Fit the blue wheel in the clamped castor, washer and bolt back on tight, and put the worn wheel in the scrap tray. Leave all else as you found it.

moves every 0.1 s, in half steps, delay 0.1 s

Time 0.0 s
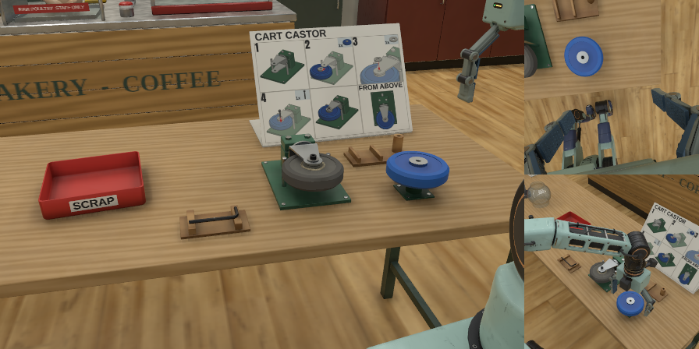C528 R599566448500600501595500531138e571474367

hold
B505501502
B518503508
B534505515
B546507521
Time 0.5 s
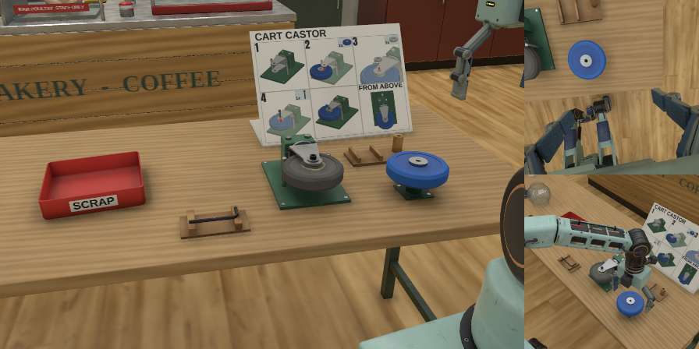C528 R596565452499600501595500532138e569474370

B550508522
B548508521
B538506517
B522503510
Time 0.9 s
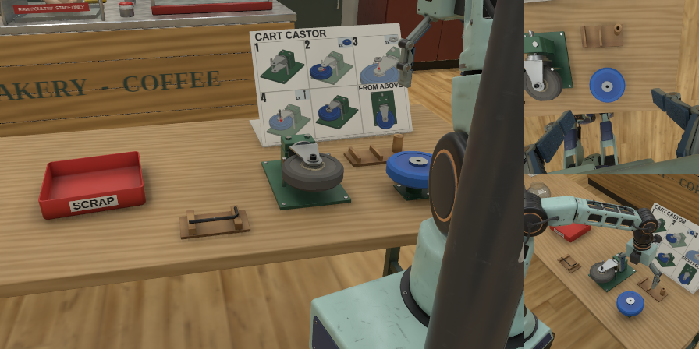C528 R577566473500600500592500538138e556474388

hold
hold
hold
hold
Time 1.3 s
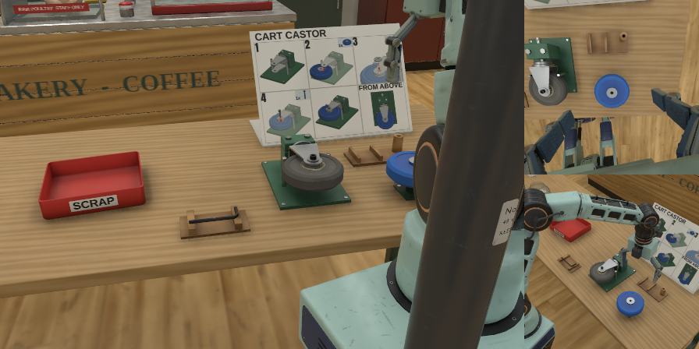C528 R575565475500600500592500539138e553474393

hold
hold
R474510494500546500483
R448520489500594500466
R434522488500610500500
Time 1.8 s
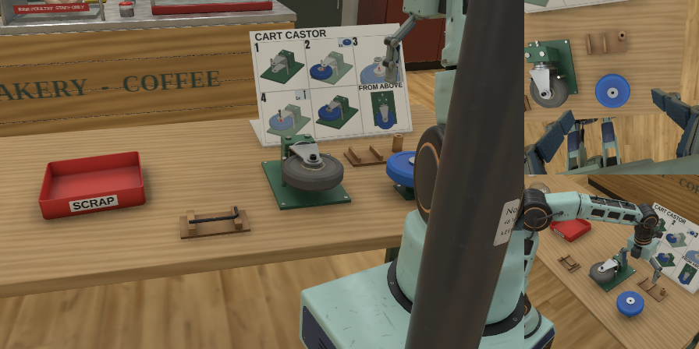C528 R573566475500600500596500527135e552474393

R436522487500612500461
R439522485500614500500
R439524485500612500472
R438524487500612500500
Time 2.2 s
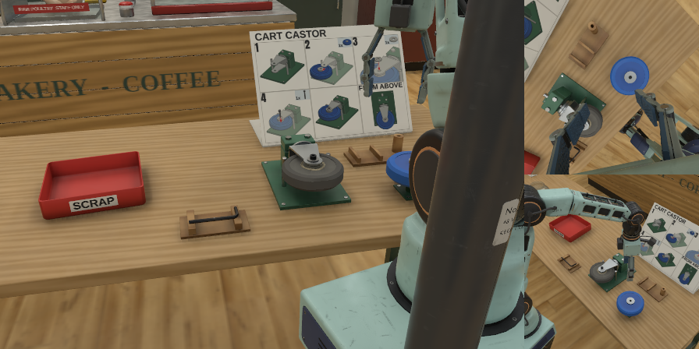C528 R559571472500600500585500447087e546473390

R436522487500612500478
R436522487500614500500
R438524487500614500482
R438524487500614500500
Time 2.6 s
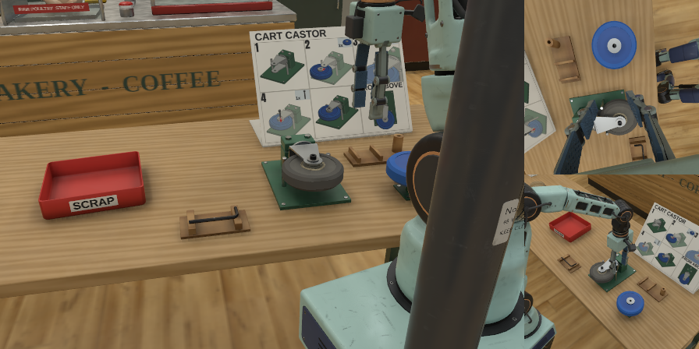C528 R545576469500600500517500401058e540473389

R439522485502612501481
R437522485502612501500
R438522487500612500482
R438524487500614500500
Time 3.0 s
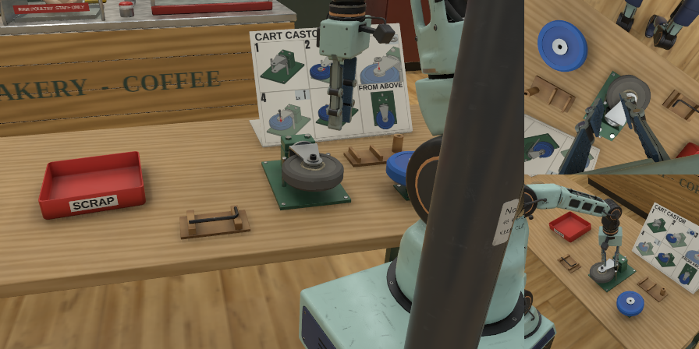C528 R532582466500600500438500422033e533473387

R443522487502604501500
R464512492502566501500
R487504499
R499500502500504500500
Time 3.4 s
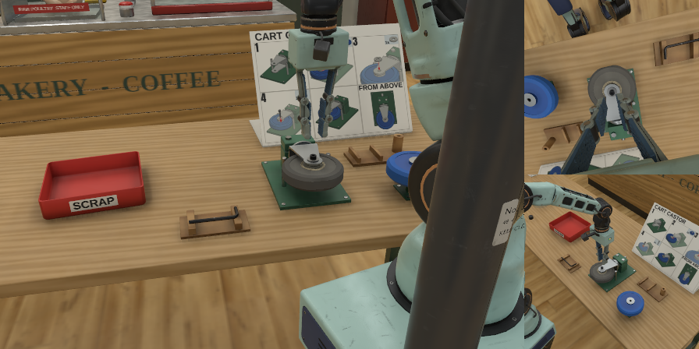C528 R520586464500600500402500481021e526475386

hold
hold
R502532494500500500503
R502560490500500500503
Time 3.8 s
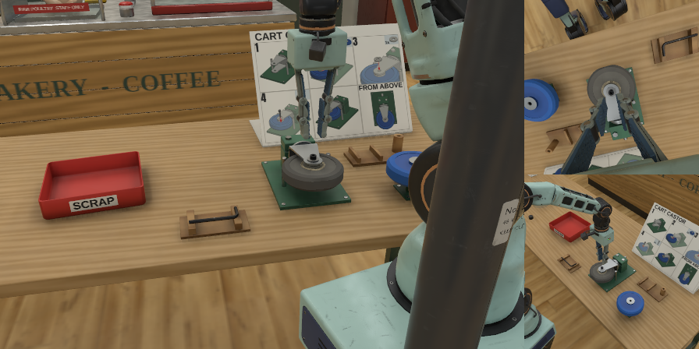C528 R520586464500600500402500482021e526475387

R500558494498500499503
R501538498500500500496e479514515
R500518500e483508504
hold
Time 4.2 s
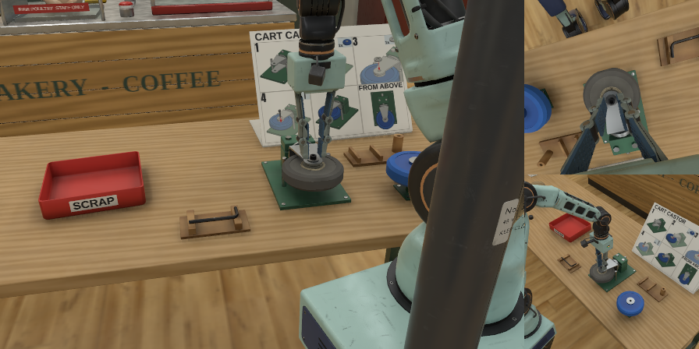C528 R521597463500600500402500483020e522478390

hold
R502500501500500500480
hold
R500500500
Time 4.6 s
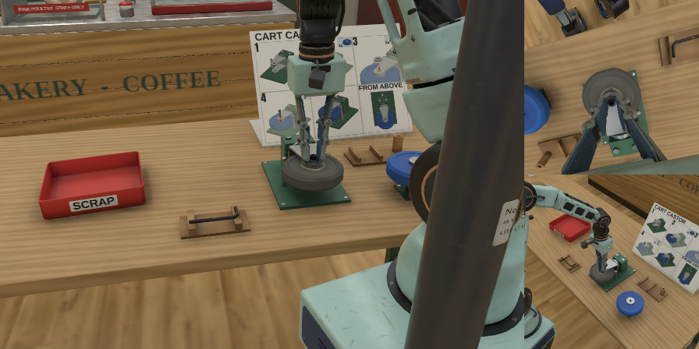C528 R520598463500600500402500482014e521478390

hold
hold
hold
R500500500500456500500
R500500500500410500500
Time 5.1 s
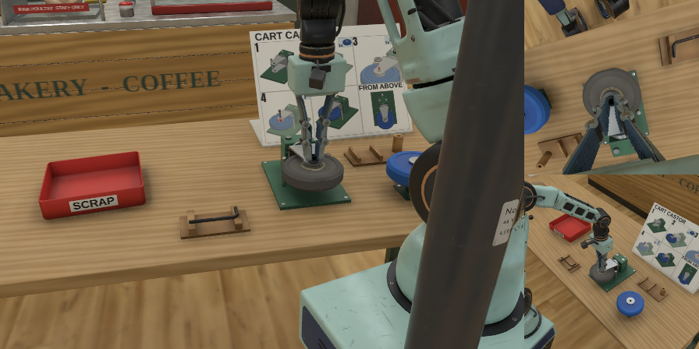C528 R521598463500600500402500482011e522478390

R500500500497392501500
R498500499497392501500
R499500497500394500500
R499502497499394502500
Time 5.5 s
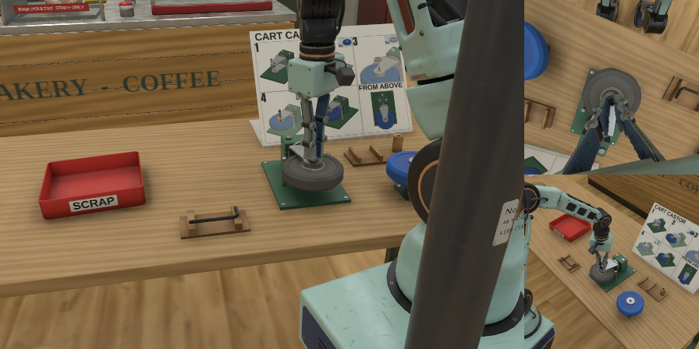C528 R521597463500600500438500421011e526477392

R499502497497394501500
R499502497497392501500
R497502497497392501500
R497502497497394501500
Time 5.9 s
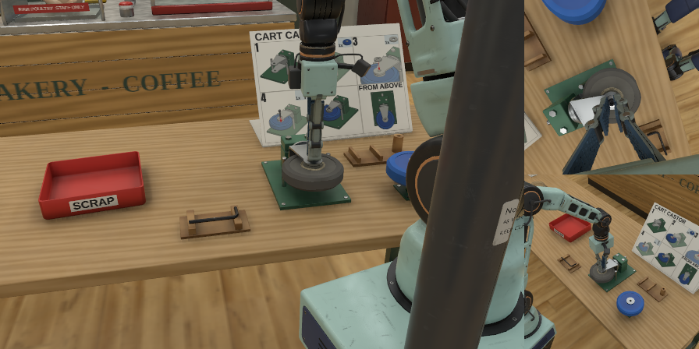C528 R521597463500600501514500401011e531476392

R498502495498394499500
R498502495497392501500
R498502495497392501500
R498502495497392501500
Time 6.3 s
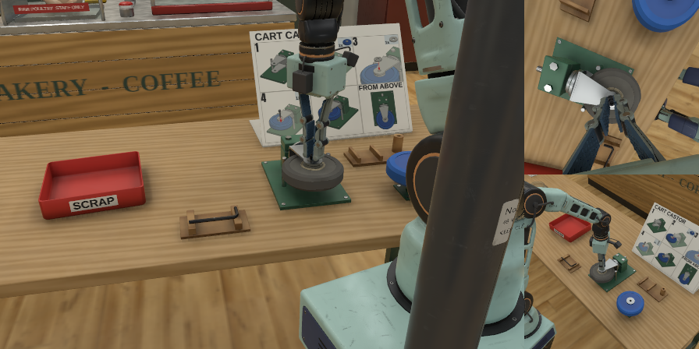C528 R521597463500600501580500440011e535476393

R498502495497392501500
R498502495498392499500
R499504493498394499500
R499504493497394501500
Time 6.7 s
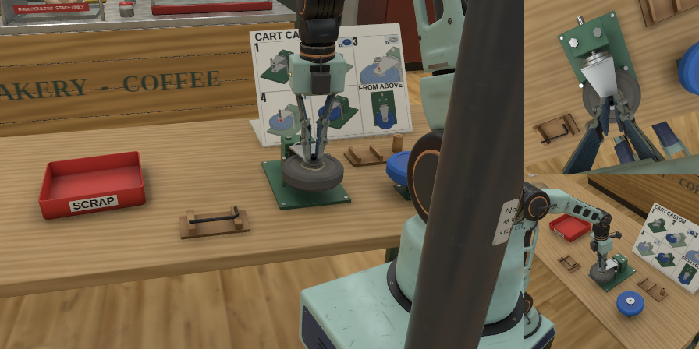C528 R521597464500600501599500517011e539475394

R500504494496394500500
R500504494496394498500
R500504494498392499500
R500504494497392501500
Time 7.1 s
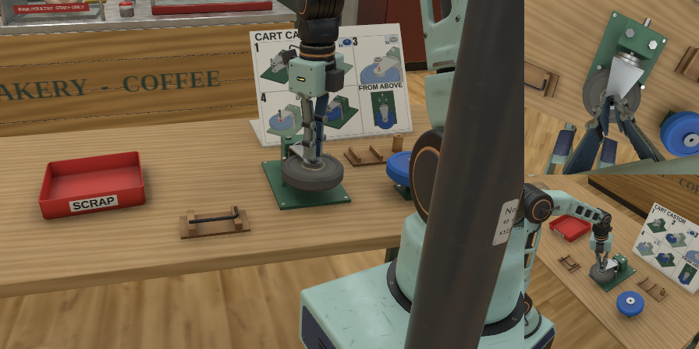C528 R520597463500600501557499582011e543476395

R500504496497392501500
R500504496498392499500
R500504496498394499500
R500504496498392499500
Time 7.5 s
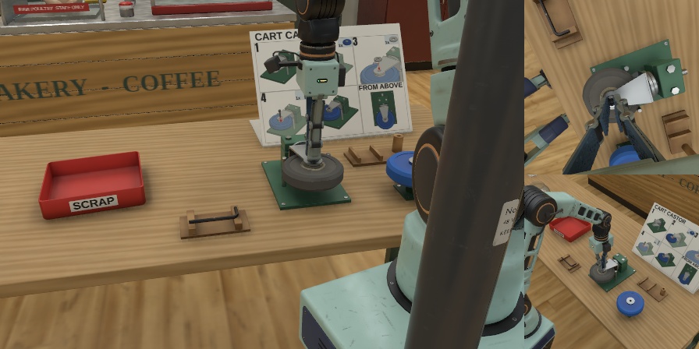C528 R520597463500600501480499598011e547476397

R500504496497394501500
R500504496497400501500
R500504496497436501500
hold
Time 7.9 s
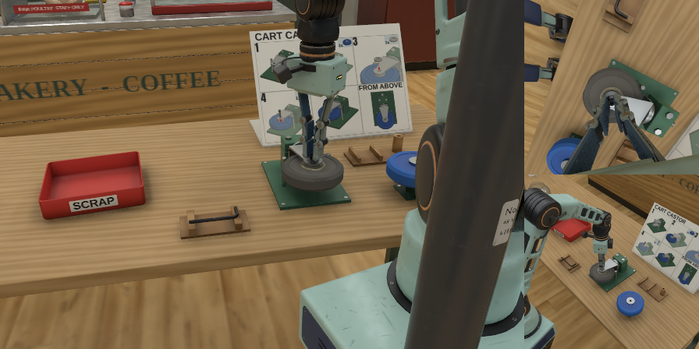C528 R521597463500600501417500556011e551477398

hold
hold
R499504497498500499515
R499504497498500499512
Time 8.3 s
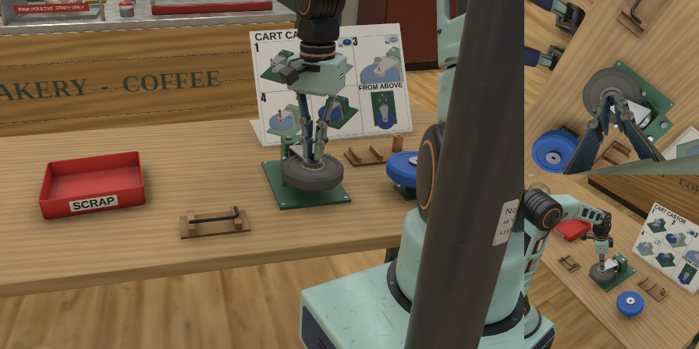C528 R521597463500600500411500546011e552477398

hold
hold
hold
R500500500
R500500500500526500500
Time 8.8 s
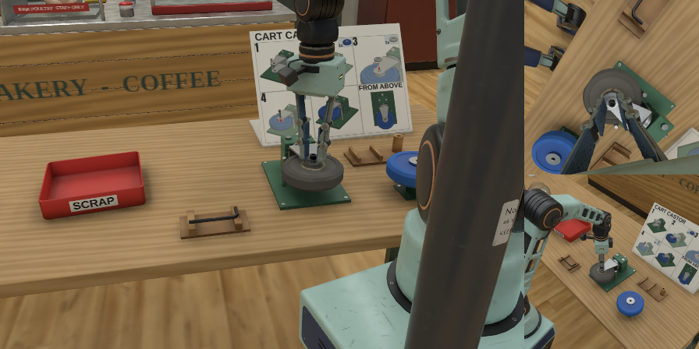C528 R520597463500600500411500546023e552477399

R500500500500570500500
R500500500500602500500
R500500500501612498500
R500500500501612498500
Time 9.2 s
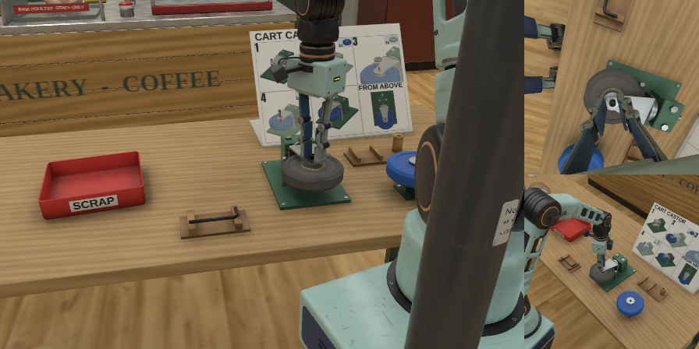C528 R521597463500600500440500580023e549476398

R500500500501612498500
R500500500500612500500
R500500500500612500500
R500500500501610498500
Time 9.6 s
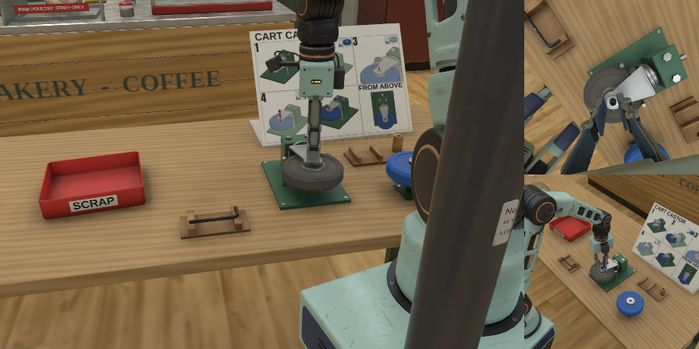C528 R520597463500600500520500598023e545476396

R500500500501612498500
R500500500500612500500
R502500501500614500500
R500500500501614498500
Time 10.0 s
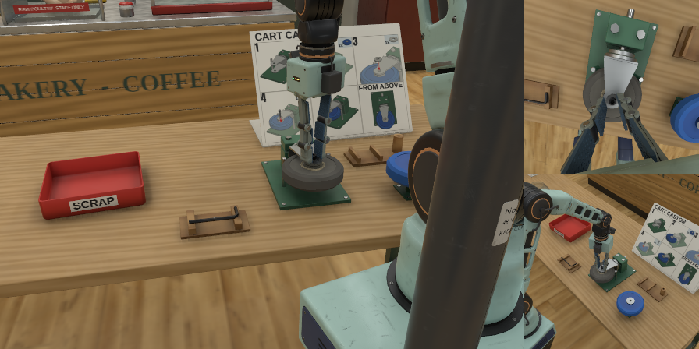C528 R520597463500600500585500552023e541476395

R500500500501612498500
R500500500501610498500
R500500500502612501500
R500498500502612501500
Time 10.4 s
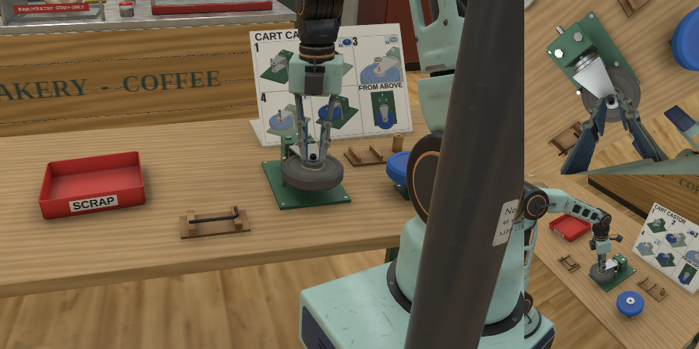C528 R521597463500600500596500471023e536476394

R500498500500612500500
R500500500500612500500
R500500500501612498500
R500500500501586498500
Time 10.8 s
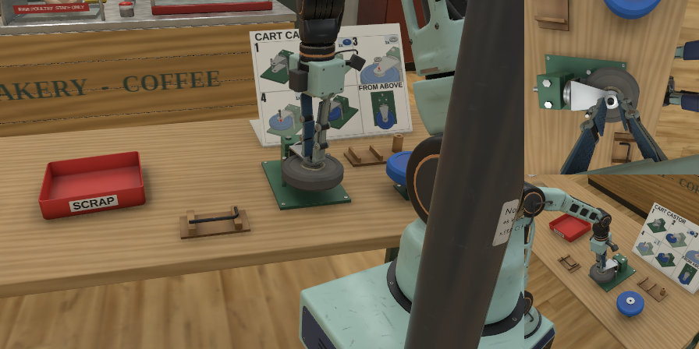C528 R520597463500600500542500409023e532476393

R500500500500542500500
hold
hold
R500500500500500500477
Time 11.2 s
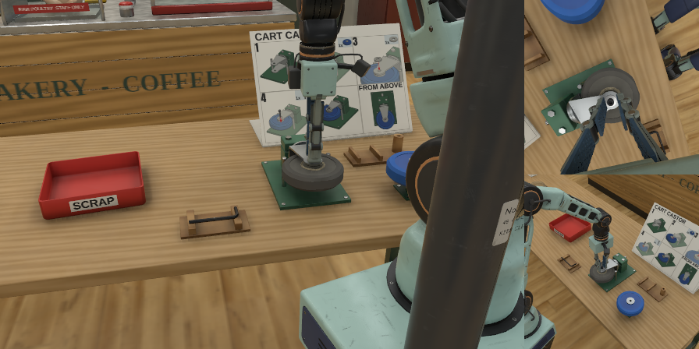C528 R521597463500600500503500400023e530476392

hold
hold
hold
hold
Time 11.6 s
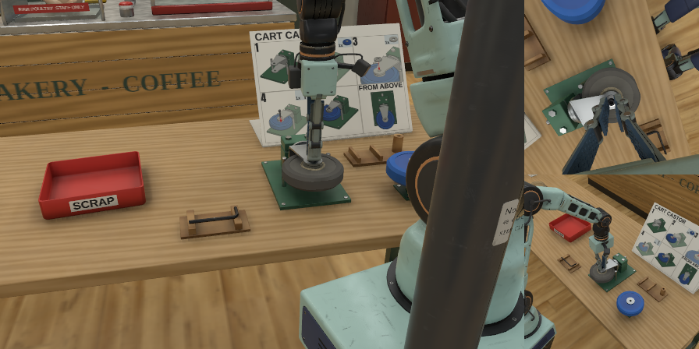C528 R521597463500600500503500400011e530476392

hold
R499502497500474500500
R500502496500430500500
R500502496498398499500
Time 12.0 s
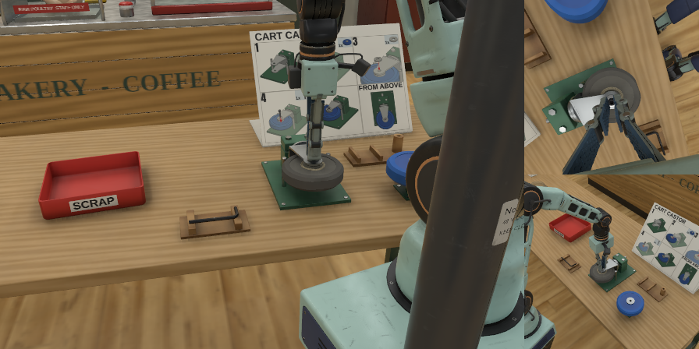C528 R521597463500600500510500401011e531476392

R500502496498388499500
R500502496497386501500
R500502496497386501500
R500502496498386499500
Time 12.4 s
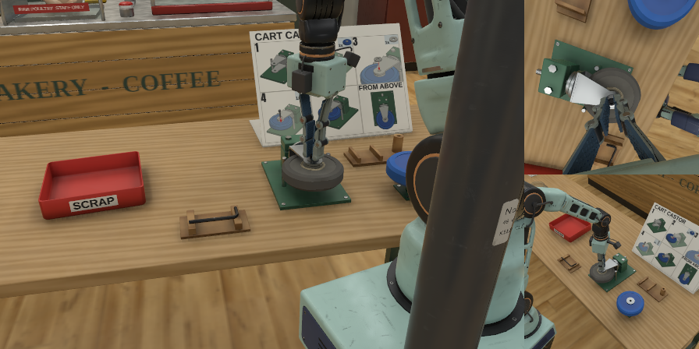C528 R521597463500600501577501437011e535476393

R500502496498386499500
R500502496496388498500
R500502496496386500500
R500504496497386501500
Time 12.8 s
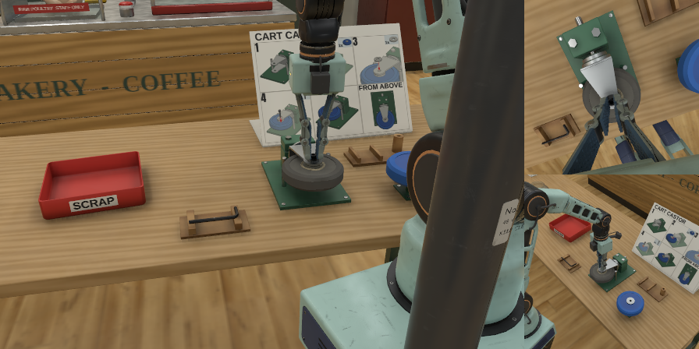C528 R521597463500600501599500516011e539475394

R500504496497386501500
R498504495498386499500
R498504495498386499500
R500504496497388501500
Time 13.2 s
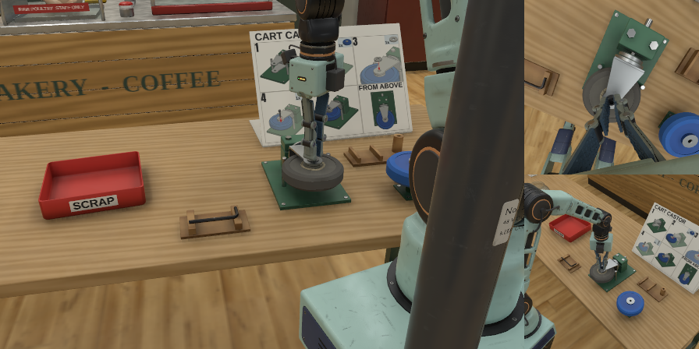C528 R521597463500600501554499584011e543476395

R500504496497386501500
R498504495497386501500
R498504495498386499500
R498504495497386501500
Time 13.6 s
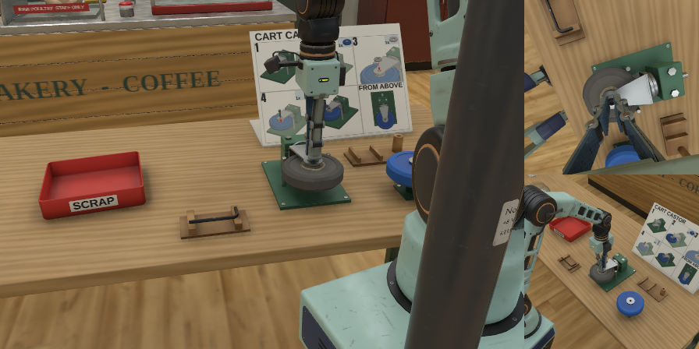C528 R521597463500600501475499597011e547476397

R498504495497386501500
R498504495497410501500
R498504495497454501500
hold
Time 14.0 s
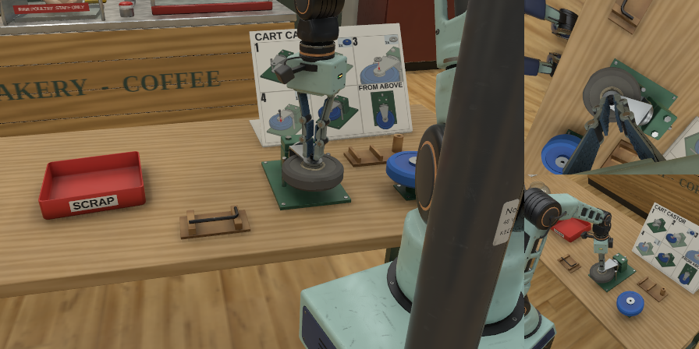C528 R521597463500600501415500552011e551476398

hold
R498504495500500500515
R498504495500500500512
hold
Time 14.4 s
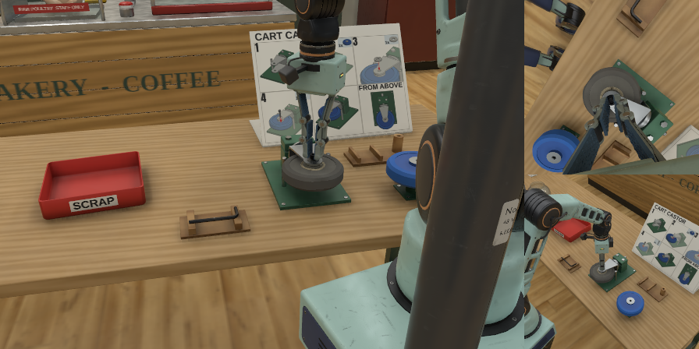C528 R521596463500600501412500547012e551476398

hold
R500500500499508502500
R500500500500544500500
R500500500500584500500
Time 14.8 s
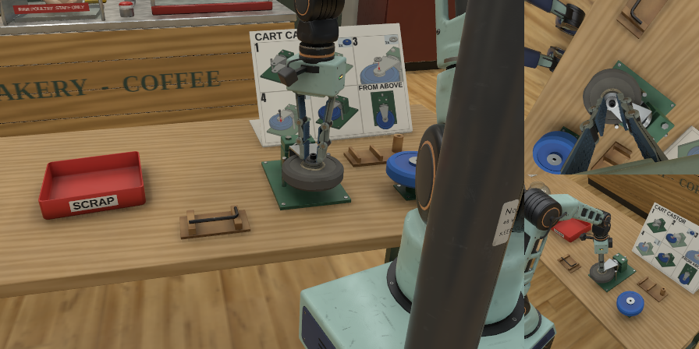C528 R520597463500600500413500549023e551477398

R500500500500604500500
R502500501500608500500
R500500500501608498500
R500498500501608498500
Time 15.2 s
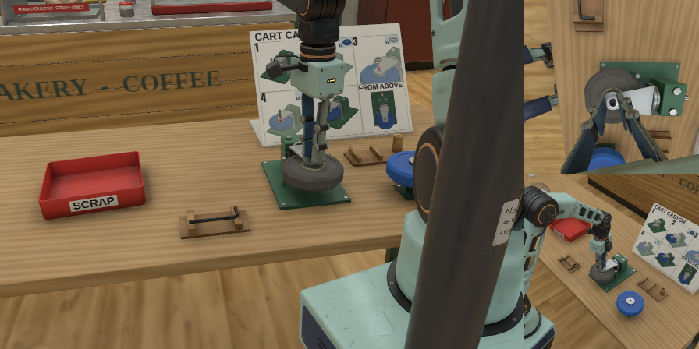C528 R521597463499600500465500594023e547476397

R500498500500606500500
R500500500500608500500
R500502500500608500500
R500500500500606500500
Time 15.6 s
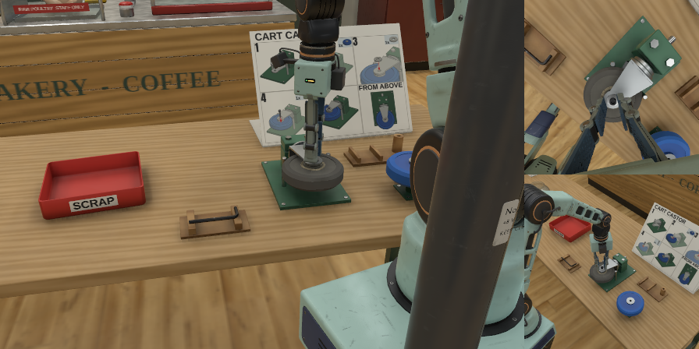C528 R520597463500600500544500590023e543476395

R500500500500606500500
R500500500500608500500
R500500500501608498500
R500500500501608498500
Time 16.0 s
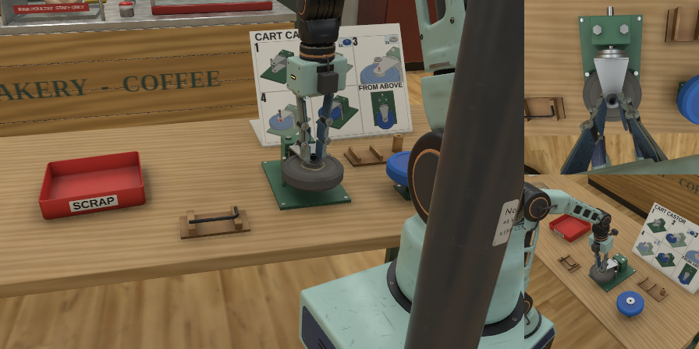C528 R520597463500600500595500531023e539475394

R500500500500606500500
R502500501500606500500
R502500501500608500500
R500500500500608500500
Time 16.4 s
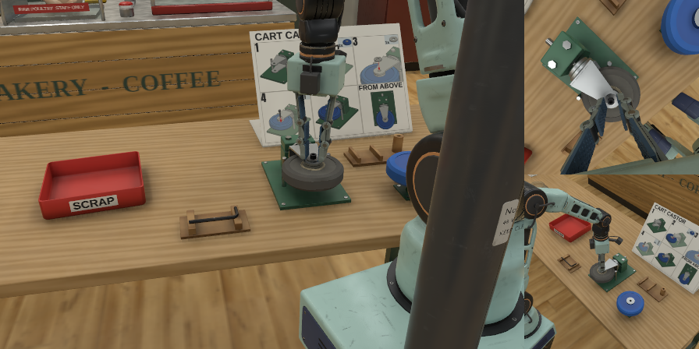C528 R521597463500600500589500454023e535476393

R500498500503608499500
R499498502503608499500
R500500500500608500500
R500500500500608500500
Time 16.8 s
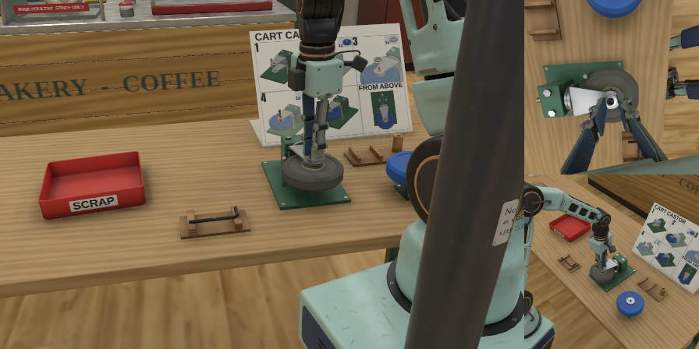C528 R520597463500600500528500404023e531476392

R500500500501608498500
R500500500501608498500
R499500502502606501500e486502496
R500500500502600501500
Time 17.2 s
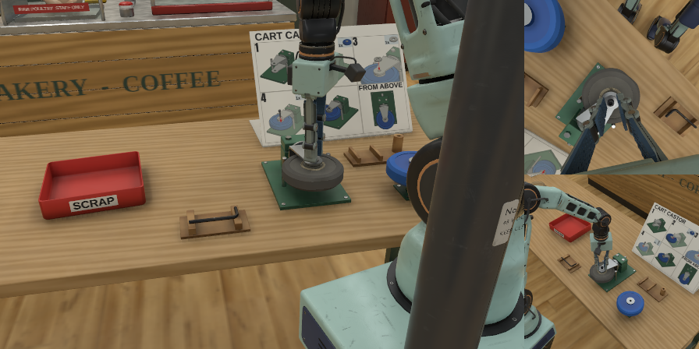C528 R521597463500600500449500414023e526477391

R500500500500564500500
hold
hold
R501500498500500500477
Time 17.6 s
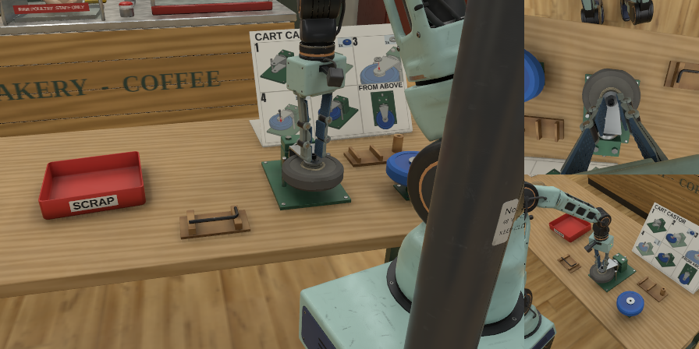C528 R520597463500600500415500447023e524477391

hold
hold
hold
R498500499
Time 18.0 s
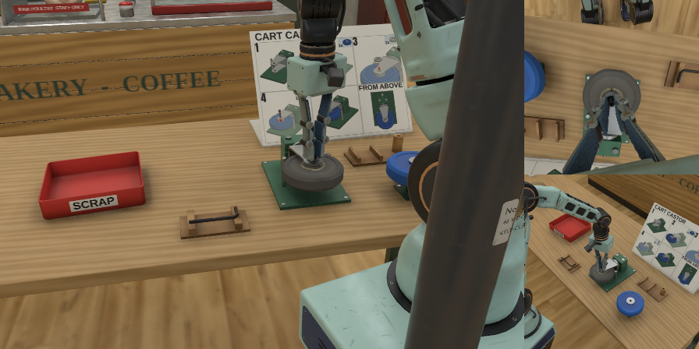C528 R521597463500600500415500447011e524477391

hold
R498500499500492500500
R498500499500454500500
R498500499500414500500
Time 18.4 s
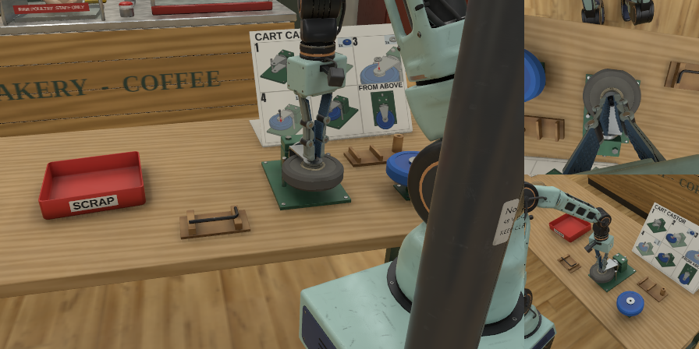C528 R521597463500600500416500445011e525477391

R498500499499396502500
R498500499497392501500
R496502498497392501500
R497502497499390502500
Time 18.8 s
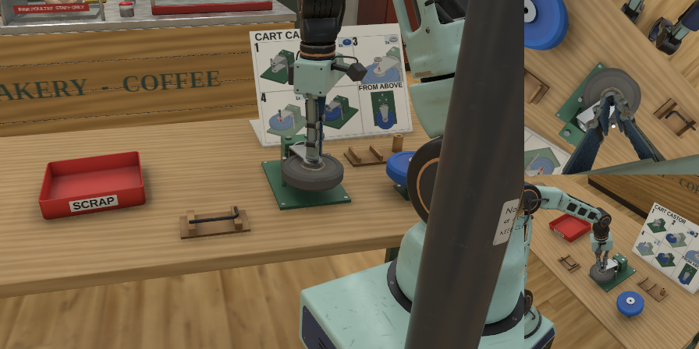C528 R521597463501600500471500404011e529476392

R497502497499390502500
R497502497497390501500
R495502496497390501500
R496502494497392501500
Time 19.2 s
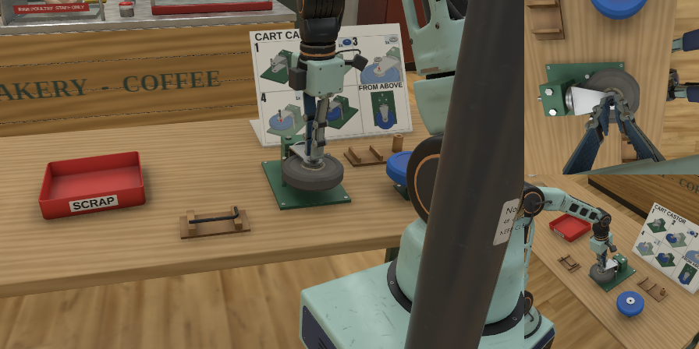C528 R521597463500600501549501413011e533476393

R496502494497392501500
R498502495497390501500
R499502493497388501500
R499502493498390499500
